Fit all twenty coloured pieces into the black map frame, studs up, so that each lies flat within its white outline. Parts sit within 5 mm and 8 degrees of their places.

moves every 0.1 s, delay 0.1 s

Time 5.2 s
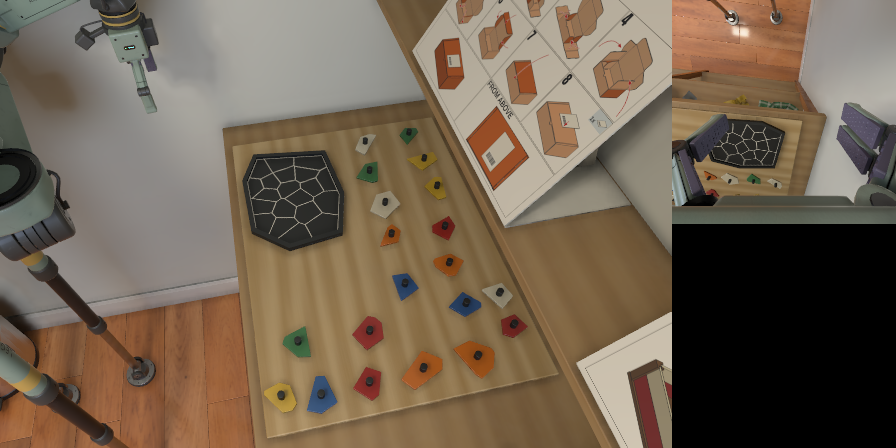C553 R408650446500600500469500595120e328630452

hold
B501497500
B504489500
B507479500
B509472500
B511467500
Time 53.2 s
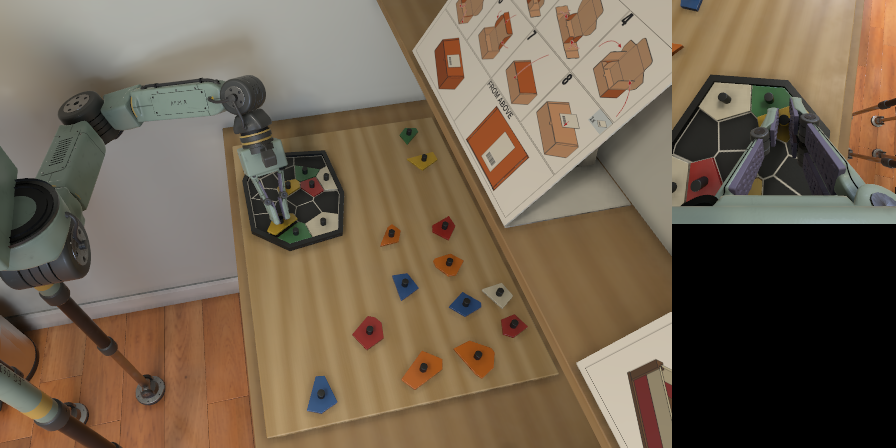C553 R469699409524581446409500460012e368674452

hold
hold
R500501501
R501503501
R501505501
R500505500
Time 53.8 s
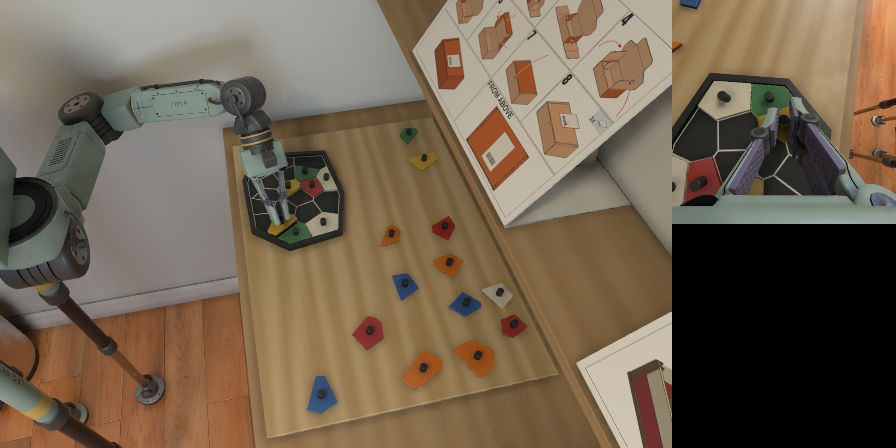C553 R470700409524581446409500459012e368674452

R500504500500499500500
R500503500500499500510
R500502500500500500507
hold
hold
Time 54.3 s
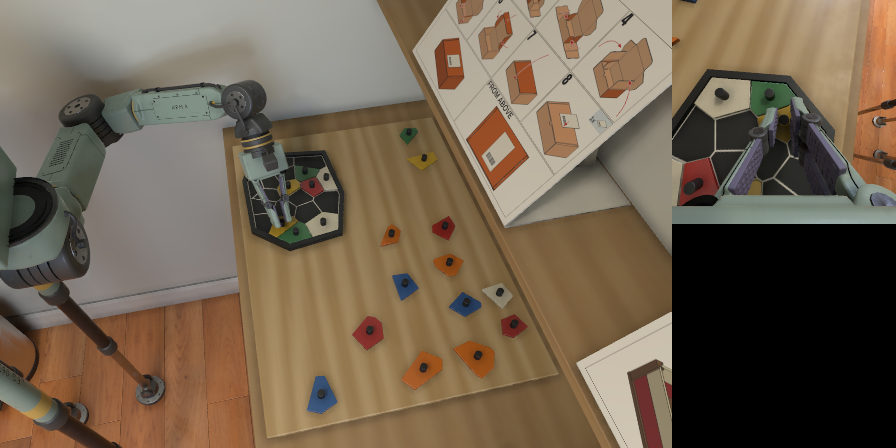C553 R470702409524581446409500459017e368676452

hold
hold
R496487509
R494475516
R507476509500498500500
R526486496500496501507
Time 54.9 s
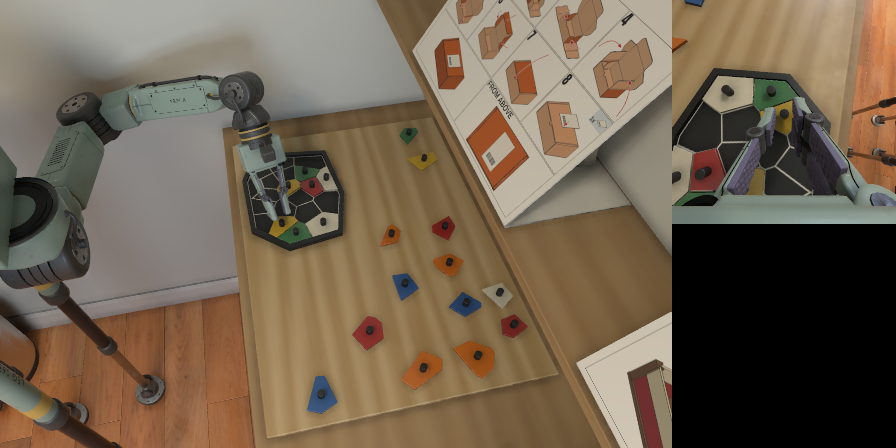C553 R468697413524581446409500459019e367673452

R545495486501494501500e537484504
R555498483501492501500
R559500481501490500500
R562500481500490499500
R563501481500490499500e552488492
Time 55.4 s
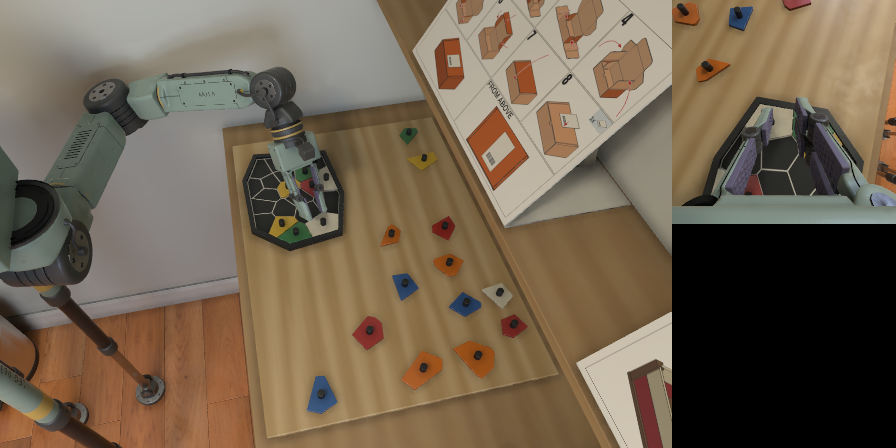C553 R490693407529582450414499449026e387666453

R563500481500490499500e551486489
R562500481501490499500
R560502481501490499500
R562501481500490499500
R560501482500490499500e548492475
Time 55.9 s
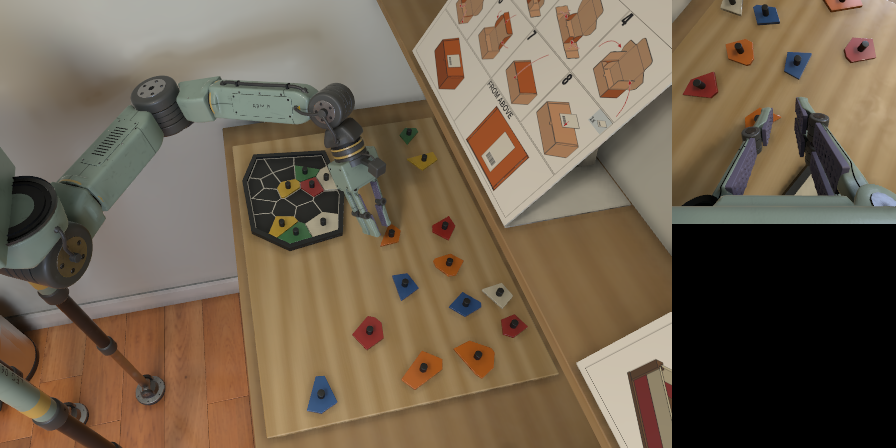C553 R523694397536582456424499435026e414660446

R554505484500491498500e540494476
R548508485500492498500
R538512487500494499500
R529513489500496499500
R515509494
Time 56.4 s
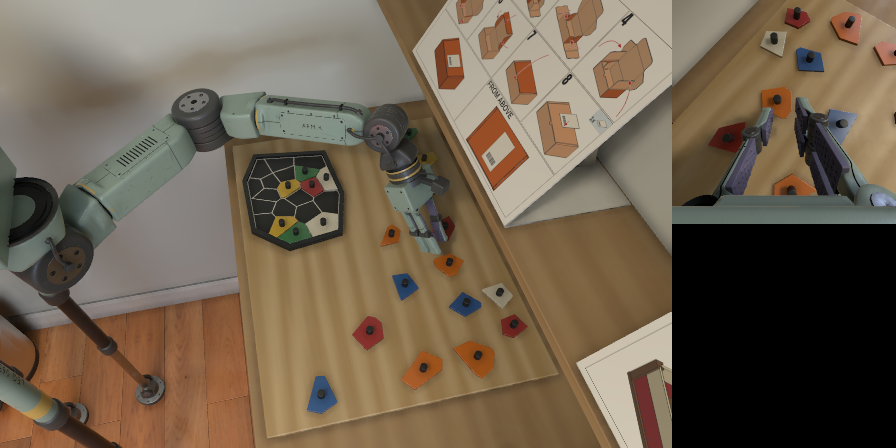C553 R549696388542581460433499426026e436659433

hold
R501500500500499499500
R500501500
R500501500
hold
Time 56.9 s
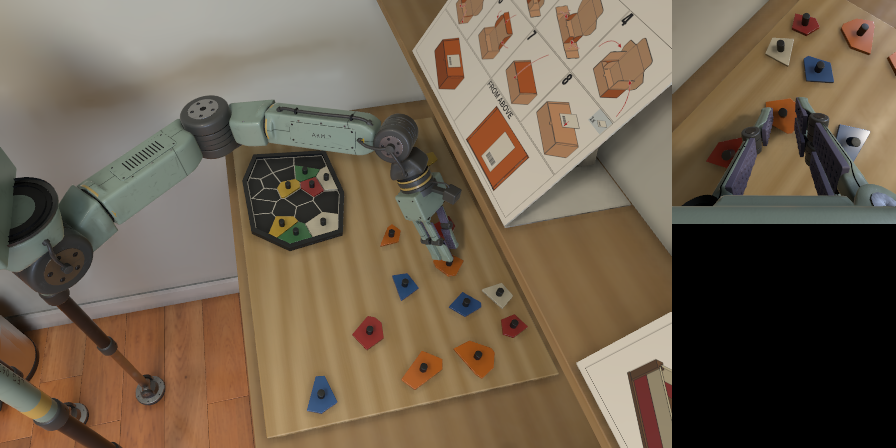C553 R553699386544581461435500424026e439660431

hold
R504506498
R507512495
R507513494
R505509496500500500482
R503504498
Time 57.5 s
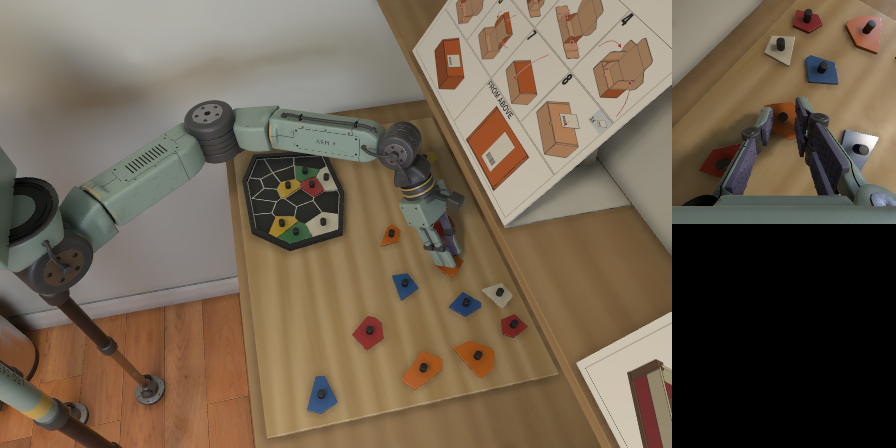C553 R555702385544581461435499424026e441662429

R502502499
hold
hold
R492487506e494490506
R484474513500501500496e485483512
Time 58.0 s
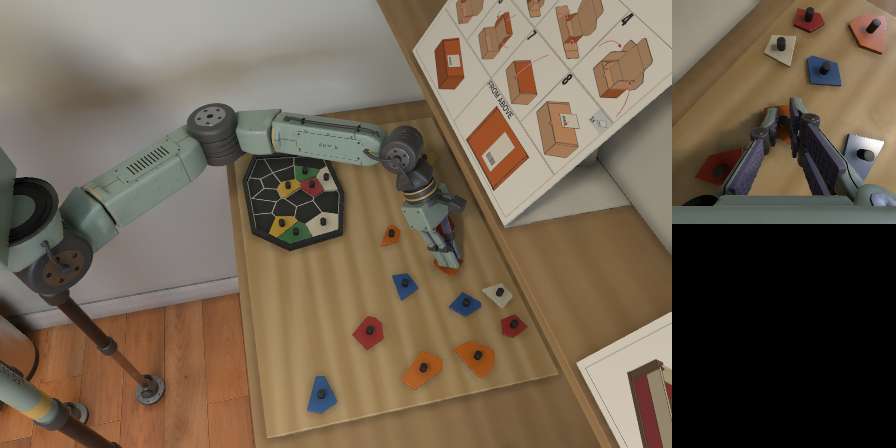C553 R556704384544581461435499424012e441663429

R476470516501505500500e482484514
R468478515502510501500e481493515
R457488517503515503500e475498518
R447494521504519503500e469502521
R441498524503522503500e467504521
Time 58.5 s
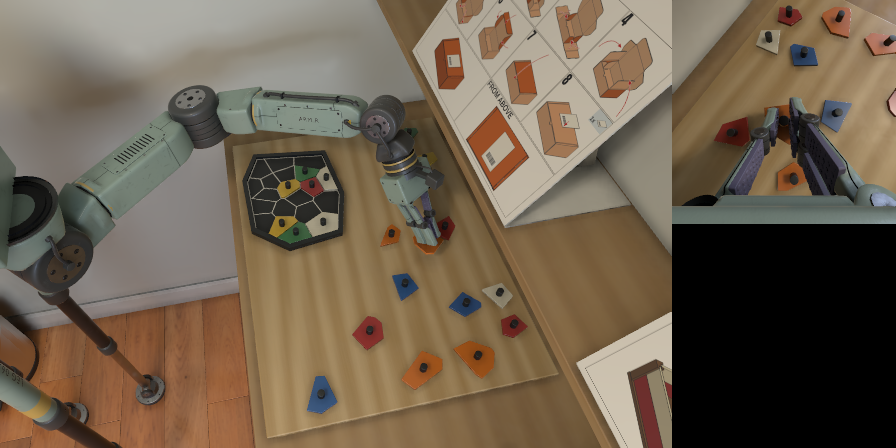C553 R542693392538583459426501433012e431658436

R440498525502523503500
R441500524501522503500
R441500524500522502500
R440500524499523502500e468508513
R440501524498523502500e467507512
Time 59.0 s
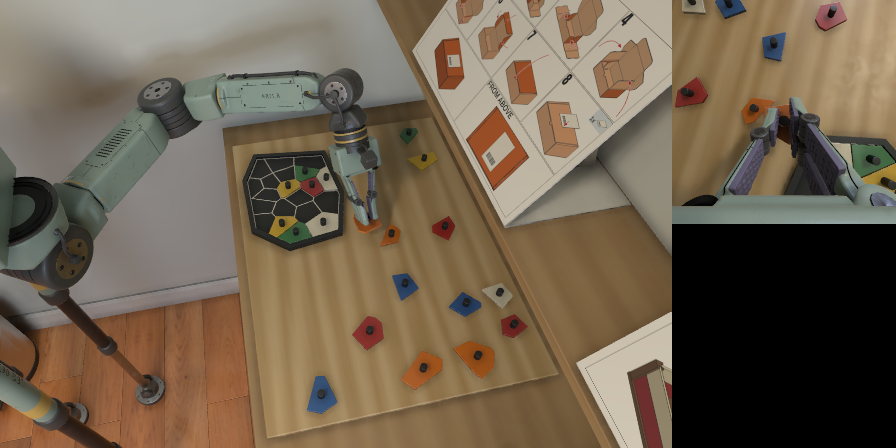C553 R512692404519585451406501465012e413662447

R440501524498523501500e467509511
R443500522497522501500e469510508
R447502521496520501500e472509506
R455502519496517501500
R465504514497513500500
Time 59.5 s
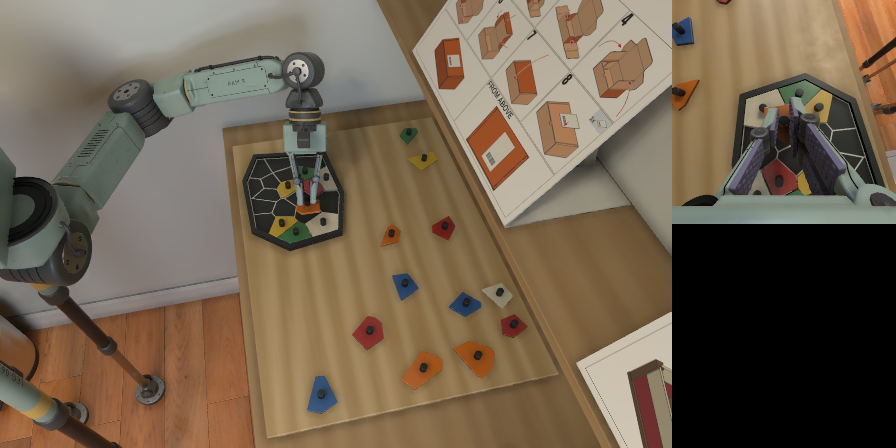C553 R482693416498583444400500503012e396666452

R476508509498509500500
R487514505498505501500
R495519502499502501500
R499514500
R500505500
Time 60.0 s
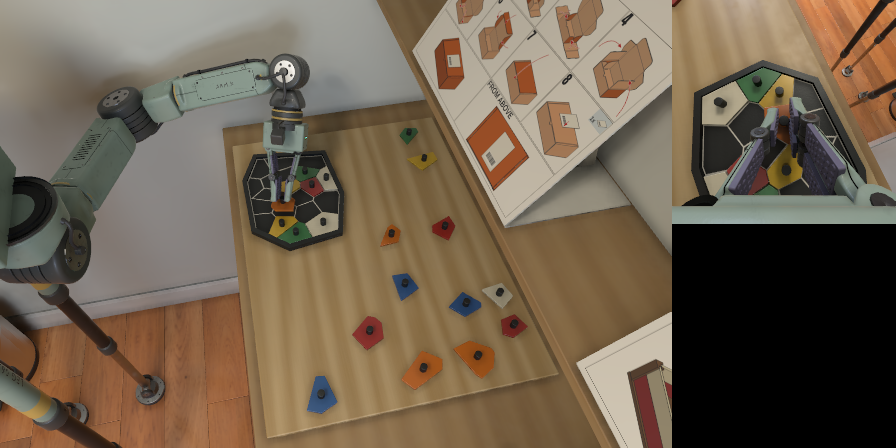C553 R471698421490581442401500517012e389672452

hold
hold
R500500500
R500501500
R501503501500499500500
R501504501
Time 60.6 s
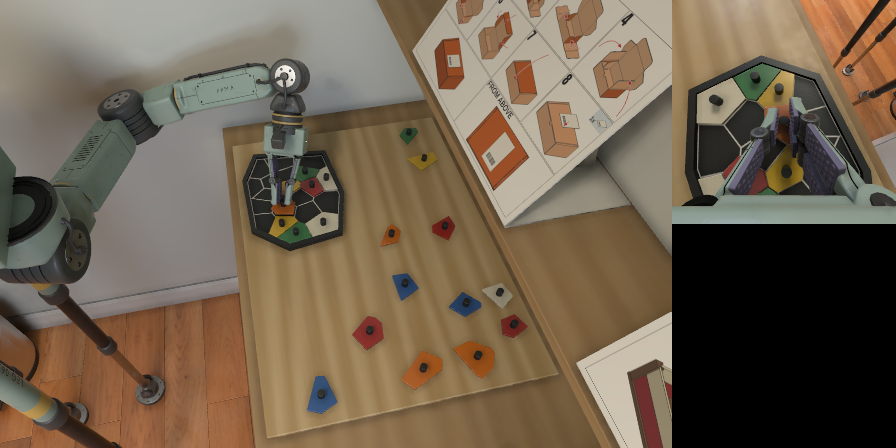C553 R471700421490581442401500517012e389673452

R500505500500499500500e492468503
R499504500
R499503501500499500510
R500503500500500500507
hold
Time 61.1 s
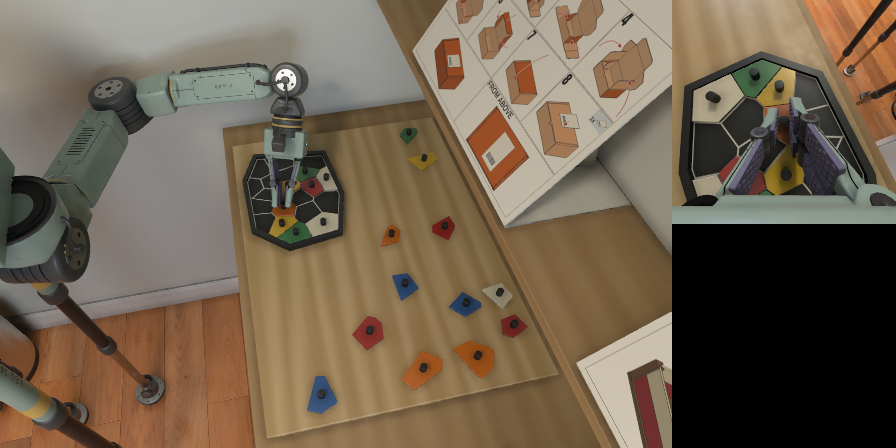C553 R471702421491581442401500515013e387665453

hold
hold
hold
R502486510
R505474517500500499500
R516476511504503495500
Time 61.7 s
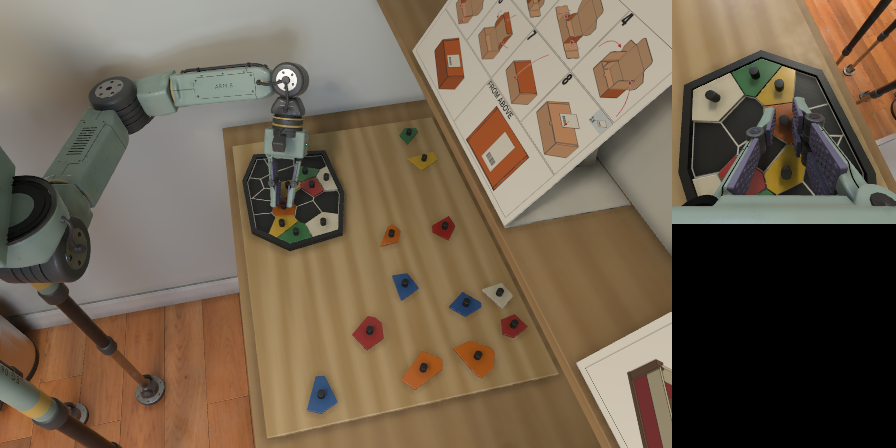C553 R471701422490581442401499515019e387664453

R528489498508506491507
R544497489513510486500e526488495
R553501486517512482500e531486493
R559502484519514481500e536484490
R561502483520514482500
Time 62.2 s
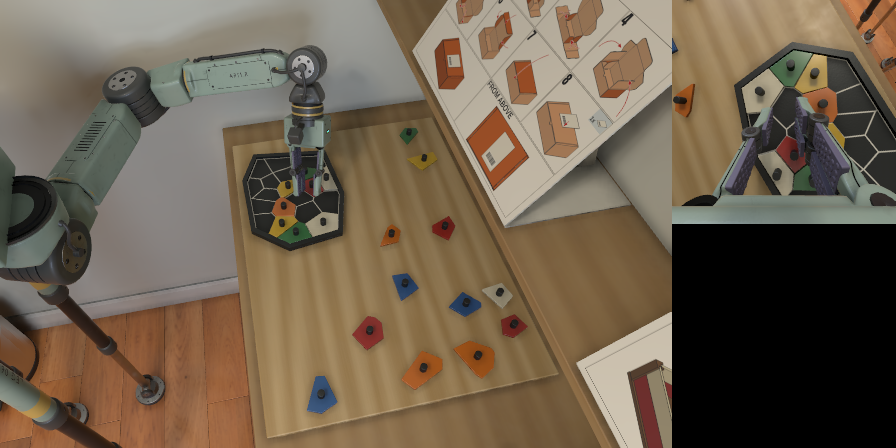C553 R487694422500590457405514529026e399658451

R559502484521514483500
R560502484522515483500
R561500484523515484500e539485480
R561500484523515486500e540483476
R560499484524515487500e540485473
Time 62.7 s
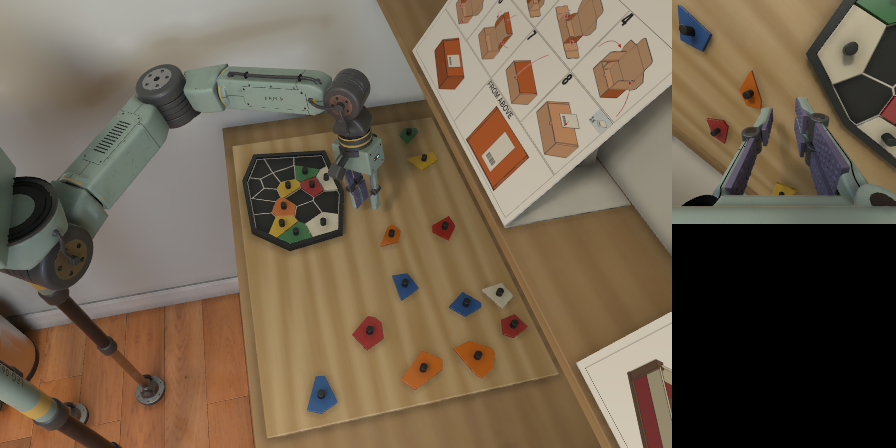C553 R519695414520597490423522560026e420651442

R559499484524515488500e538488471
R554502485523513490500
R548506488521511492500
R536511493515508494500
R526512497510505496500
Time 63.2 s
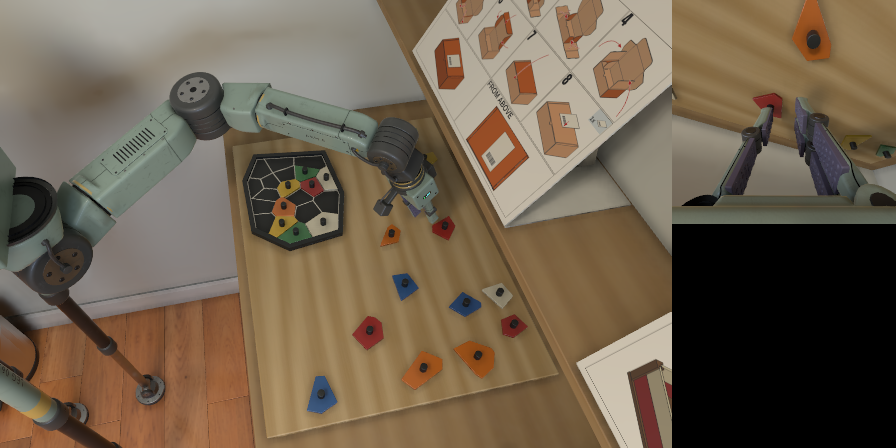C553 R547696406538590520444505582026e440646427

R514509500505502498500
hold
hold
hold
hold
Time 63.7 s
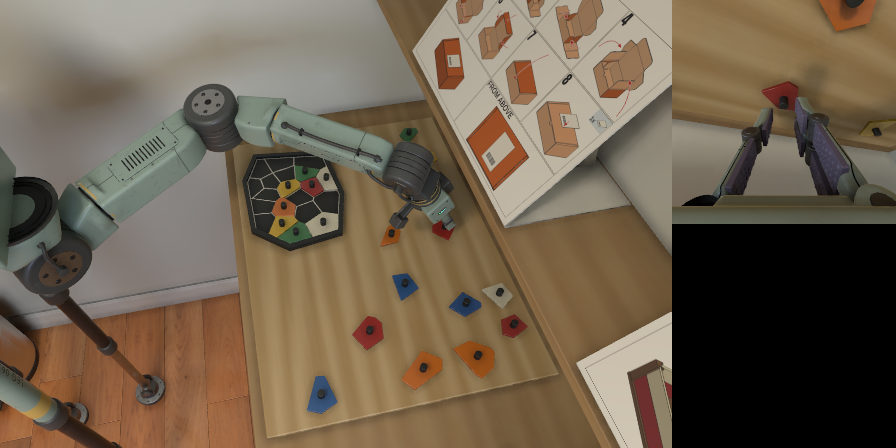C553 R554699405542587526448499585026e445648423

R503506502
R506511503
R506513503e504504497
R505509503500500500482
R503504501
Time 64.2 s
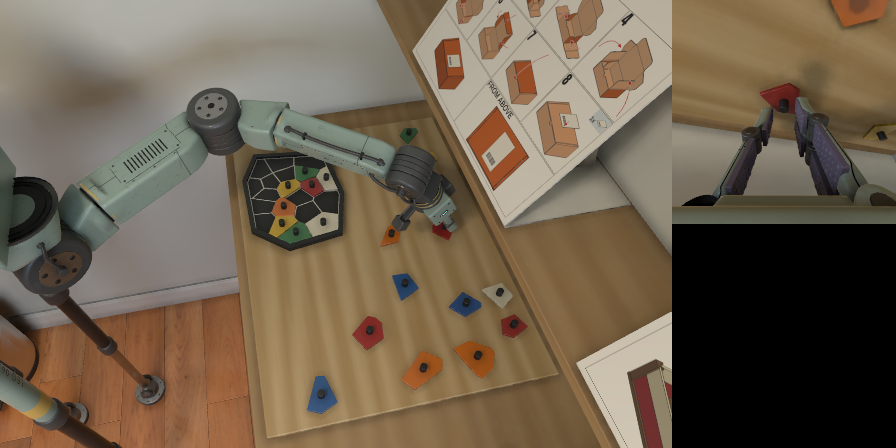C553 R556703406542587526447500585026e446650422

R501503500
hold
hold
hold
hold
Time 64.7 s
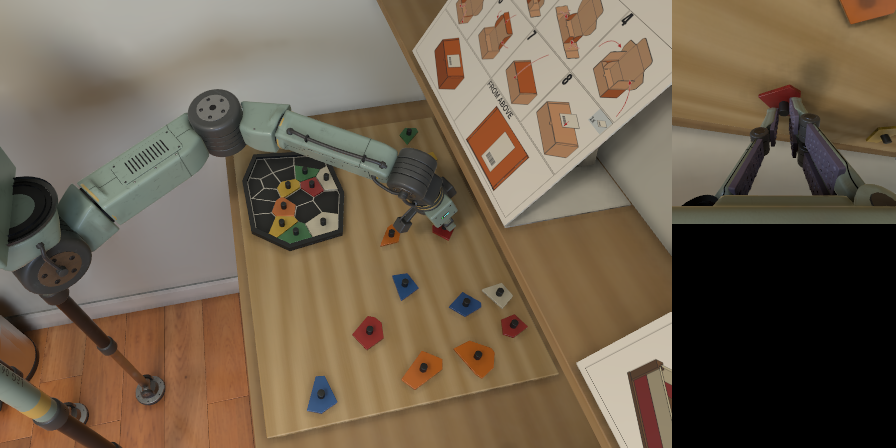C553 R557704406542587526448500585012e446650422

R500500501500500500496
hold
hold
hold
R493486495
R486474492500501500500
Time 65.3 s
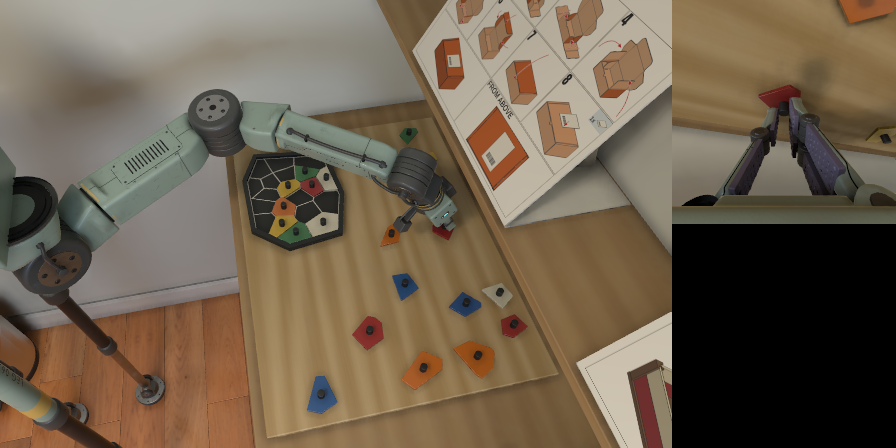C553 R557704407542587526448500585012e446650422

R479470494501508504500
R473477500502516509500e483484512
R463485503502526513500e475487519
R453490504501533515500e469492524
R448494504500537515500e467499526
